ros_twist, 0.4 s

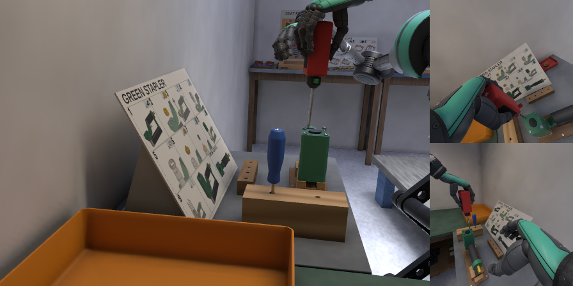R 422 -221 1094, -1 63 -78, 88 37 29, 74, tips 15 2 124, 21 91 126, 4 91 126, -13 92 121, -27 90 109. L 483 59 1130, 14 -5 -99, -97 21 -15, 36, tips 17 -19 124, 22 -71 125, 4 -68 126, -13 -62 121, -28 -66 110. Base. Camera 805 917 1186, -13 -95 -27, -99 13 2

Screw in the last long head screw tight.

right_twist: {linear: {x: 0.000, y: 0.000, z: 0.000}, angular: {x: 0.00, y: 0.00, z: 0.00}}
right_gripper: {position: 0.074}
right_thumb: {thumb_x: 0.000, thumb_y: 0.000, thumb_z: 0.000}
right_index: {index_x: 0.000, index_y: 0.000, index_z: 0.000}
right_middle: {middle_x: 0.000, middle_y: 0.000, middle_z: 0.000}
right_ring: {ring_x: 0.000, ring_y: 0.000, ring_z: 0.000}
right_little: {little_x: 0.000, little_y: 0.000, little_z: 0.000}
left_twist: {linear: {x: -0.033, y: -0.019, z: 0.016}, angular: {x: 0.02, y: 0.03, z: -0.61}}
left_gripper: {position: 0.021}
left_thumb: {thumb_x: 0.000, thumb_y: 0.000, thumb_z: 0.000}
left_index: {index_x: 0.000, index_y: 0.000, index_z: 0.000}
left_middle: {middle_x: 0.000, middle_y: 0.000, middle_z: 0.000}
left_ring: {ring_x: -0.001, ring_y: -0.003, ring_z: 0.002}
left_little: {little_x: 0.000, little_y: 0.000, little_z: 0.000}
cmd_vel: {linear: {x: 0.000, y: 0.000}, angular: {z: 0.000}}
